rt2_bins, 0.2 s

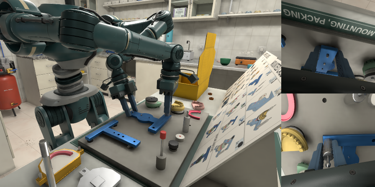R 487 52 62, 0 0 -100, 19 -98 0, 19. L 354 -2 34, 42 0 -91, 1 100 0, 36. Base. Camera 696 -471 317, -51 79 -33, 84 54 2

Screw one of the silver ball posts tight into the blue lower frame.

0 128 128 129 130 128 43 224 128 128 128 128 128 128 186 128 128 128
